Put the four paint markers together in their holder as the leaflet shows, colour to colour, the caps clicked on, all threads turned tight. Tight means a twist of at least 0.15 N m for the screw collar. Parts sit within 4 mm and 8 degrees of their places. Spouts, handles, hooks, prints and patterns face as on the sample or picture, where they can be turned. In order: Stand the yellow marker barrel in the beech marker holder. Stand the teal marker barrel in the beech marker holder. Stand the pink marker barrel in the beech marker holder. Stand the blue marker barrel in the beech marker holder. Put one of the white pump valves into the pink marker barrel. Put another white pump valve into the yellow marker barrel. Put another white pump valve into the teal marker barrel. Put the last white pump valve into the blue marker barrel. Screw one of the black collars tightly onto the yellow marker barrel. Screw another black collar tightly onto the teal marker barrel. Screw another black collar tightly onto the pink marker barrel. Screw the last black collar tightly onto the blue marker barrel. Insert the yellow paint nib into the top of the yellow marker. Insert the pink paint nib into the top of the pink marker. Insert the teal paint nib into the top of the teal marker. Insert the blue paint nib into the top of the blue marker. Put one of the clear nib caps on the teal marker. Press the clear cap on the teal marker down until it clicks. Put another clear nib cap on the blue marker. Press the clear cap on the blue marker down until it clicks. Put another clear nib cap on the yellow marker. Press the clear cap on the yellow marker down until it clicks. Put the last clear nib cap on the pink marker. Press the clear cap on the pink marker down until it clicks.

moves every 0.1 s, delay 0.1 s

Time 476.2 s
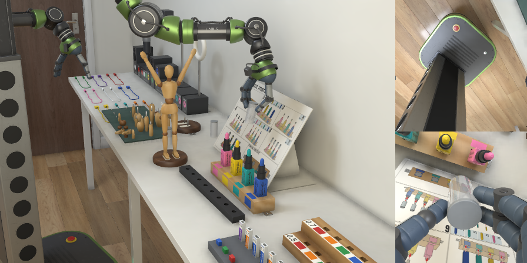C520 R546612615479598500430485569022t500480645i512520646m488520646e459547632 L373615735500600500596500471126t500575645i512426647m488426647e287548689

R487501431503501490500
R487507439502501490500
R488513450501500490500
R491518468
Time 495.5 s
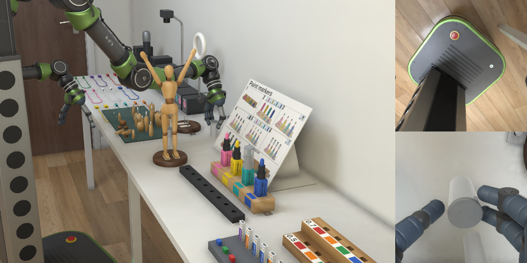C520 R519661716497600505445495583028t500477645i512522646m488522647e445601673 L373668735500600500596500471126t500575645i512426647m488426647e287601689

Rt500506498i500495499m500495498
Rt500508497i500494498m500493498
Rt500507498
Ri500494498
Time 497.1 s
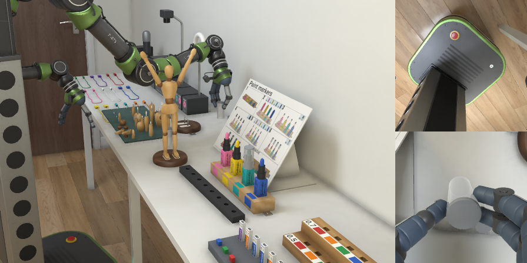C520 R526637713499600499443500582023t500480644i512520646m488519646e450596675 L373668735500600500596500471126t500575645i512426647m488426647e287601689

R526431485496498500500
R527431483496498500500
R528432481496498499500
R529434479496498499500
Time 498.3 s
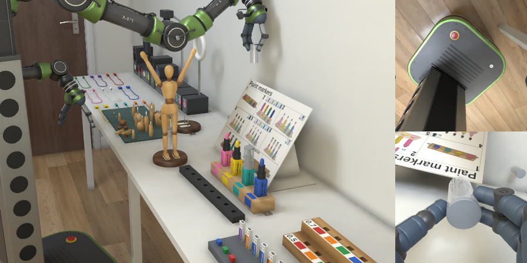C520 R555575690499599489438508578023t500480644i512520646m488519646e478564676 L373668735500600500596500471126t500575645i512426647m488426647e287601689

R524456445503503503500
R522466438505504503500
R519477433506505504500i500494498
R516490429507506504500
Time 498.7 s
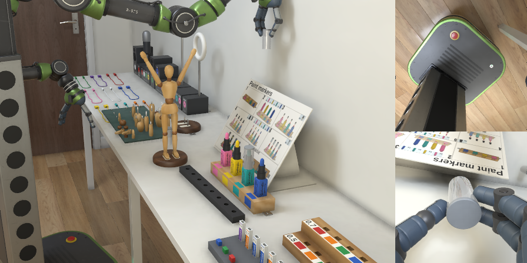C520 R563561674495600492441504581023t500480644i512520646m488519646e486551667 L373668735500600500596500471126t500575645i512426647m488426647e287601689

R512501427507506505500
R508511426506506504500
R504517427505506503500
R501522429504506502500
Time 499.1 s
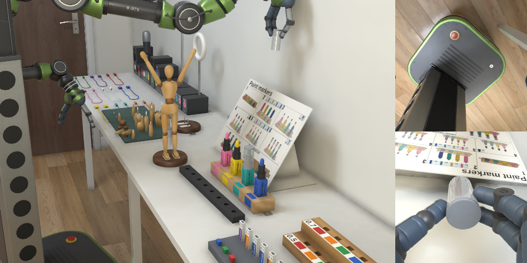C520 R568560651489599500446494584023t500480644i512520646m488519646e491547652 L373668735500600500596500471126t500575645i512426647m488426647e287601689

R498525430504505501500
R495528431503505501500
R492530432503504500500
R490532433502504500500
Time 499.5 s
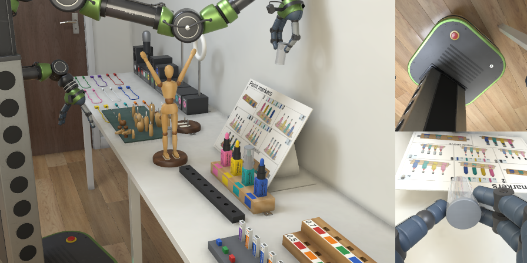C520 R568568628487599505452489587023t500480644i512520646m488519646e491552638 L373668735500600500596500471126t500575645i512426647m488426647e287601689

R489533434502504500500
R487534435502504500500
R485535437502504499500
R481537439502504499500
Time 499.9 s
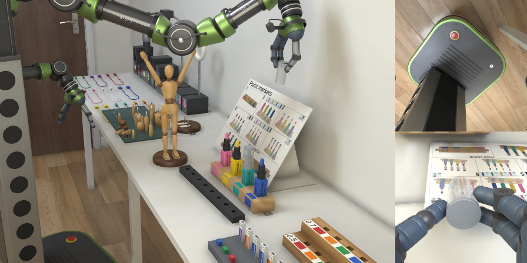C520 R565580604487599509456486589023t500480644i512520646m488519646e487562623 L373668735500600500596500471126t500575645i512426647m488426647e287601689

R479539441501504498500
R476542443500504497500
R474544446499503496500
R472547450497503495500
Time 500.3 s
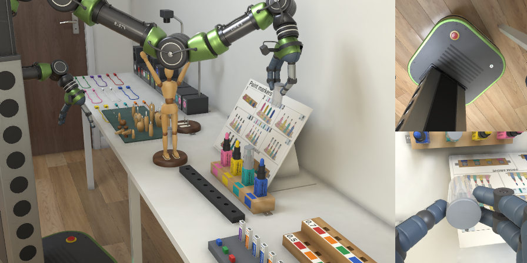C520 R560591587489599511460486590023t500480644i512520646m488519646e482569616 L373668735500600500596500471126t500575645i512426647m488426647e287601689

R471549455496503494500
R474549463495502494500
R478545471495502495500
R485538482
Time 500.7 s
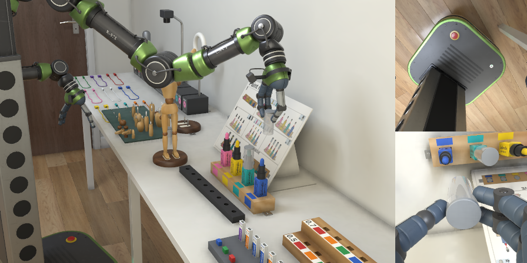C520 R550609570496600507462492592023t500480644i512520646m488519646e469585610 L373668735500600500596500471126t500575645i512426647m488426647e287601689

R491529490498501498500
R496518496
hold
hold
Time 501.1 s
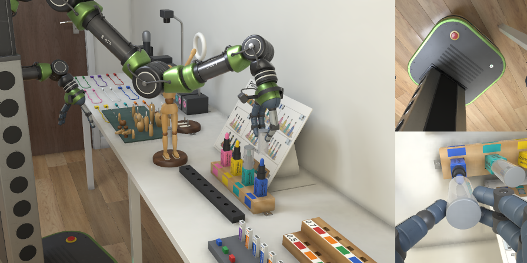C520 R548618567498600505463495593023t500480644i512520646m488519646e466589610 L373668735500600500596500471126t500575645i512426647m488426647e287601689

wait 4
R498498501
R498498502
hold
hold
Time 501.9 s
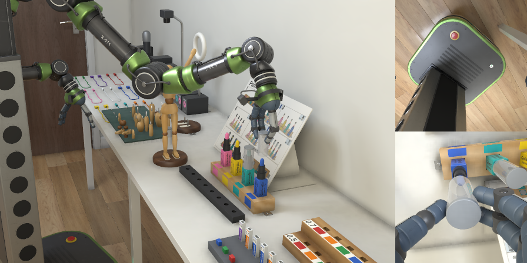C520 R548619567499600505463495593023t500480644i512520646m488519646e466590611 L373668735499600500596500471126t500575645i512426647m488426647e287601689

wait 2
R499499500
R499500500500500501500
R500502500
R500503501500499502500
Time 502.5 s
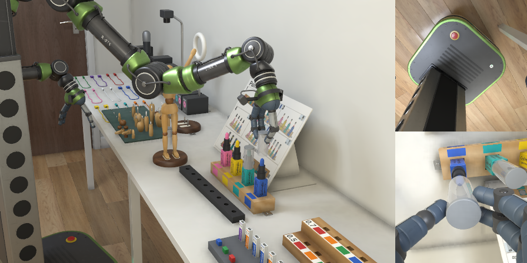C520 R548619567498600505463495593023t500480644i512520646m488519646e466590611 L373668735500600500596500471126t500575645i512426647m488426647e287601689

R500504501
R499505501
R499508500
R498511500
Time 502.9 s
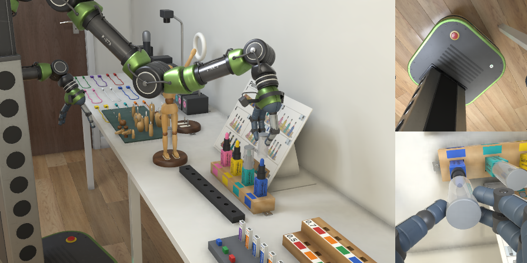C520 R548621567496600505462494592023t500480644i512520646m488519646e466589611 L373668735500600500596500471126t500575645i512426647m488426647e287601689

R499514500
R499517500
R499519500
R498521500
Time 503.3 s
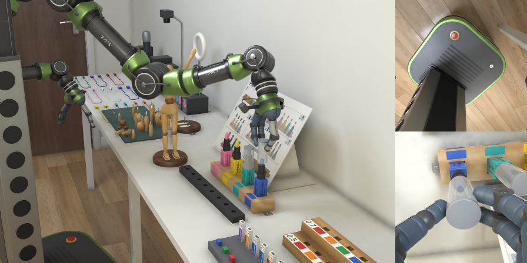C520 R548626567496600505462494592023t500480644i512520646m488519646e465590611 L373668735500600500596500471126t500575645i512426647m488426647e287601689

R498521500
R498520500
R499518500
R499515501
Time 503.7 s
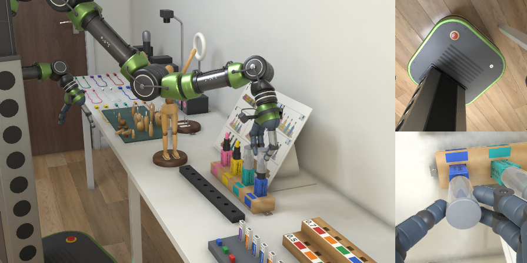C520 R548634567496600505462494592023t500480645i512520646m488519646e464592611 L373668735500600500596500471126t500575645i512426647m488426647e287601689

R499512501
R499508501
R499505500
hold
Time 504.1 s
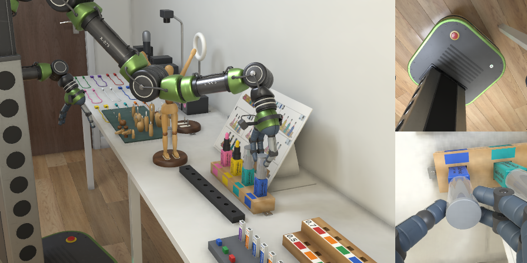C520 R548637567496600505462494592023t500480645i512520646m488519646e463592612 L373668735500600500596500471126t500575645i512426647m488426647e287601689

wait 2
Rt500503499i500497499m500497499
Rt500499500i500499500m500499500
Rt500498500i500501500m500502500
Rt500498500i500503500m500503500
Rt500497500i500504500m500504500
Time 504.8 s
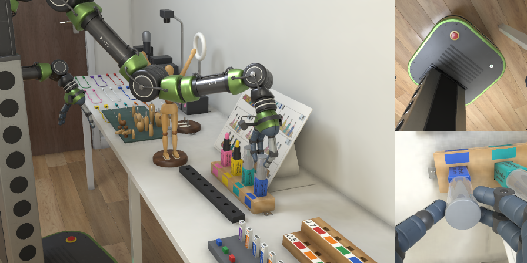C520 R548637567497600505462494592025t500478645i512520646m488520646e463592612 L373668735500600500596500471126t500575645i512426647m488426647e287601689

Rt500495500i500506500m500506500
hold
Rt500496500m500504500
Rt500498501
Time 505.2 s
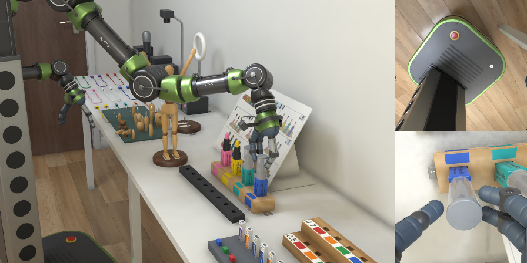C520 R548638567496600505462494592035t500473645i512526646m488526646e463592612 L373668735499600500596500471126t500575645i512426647m488426647e287601689

hold
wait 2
R498492500i500501501
R498486500
R499479500
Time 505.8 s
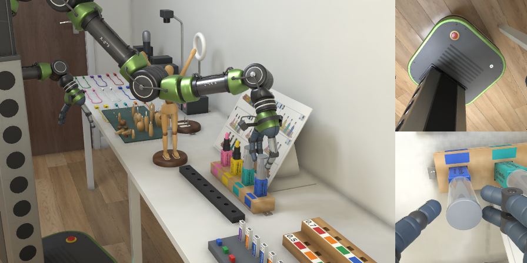C520 R548637567496600505462494592039t500471646i512528647m488528646e463592612 L373668735499600500596500471126t500575645i512426647m488426647e287601689

R499477501
R498477503
R496479507500500499500
R493485512
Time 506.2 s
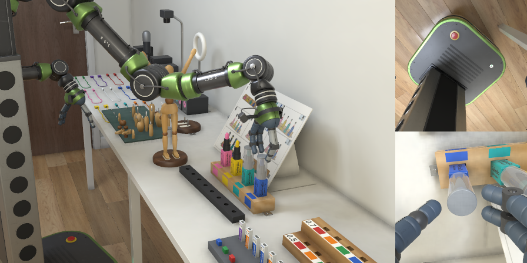C520 R548631567497600505462494592040t500471646i512528647m488528646e464591611 L373668735500600500596500471126t500575645i512426647m488426647e287601689

R491491516
R491497517
R492501514
R494504510
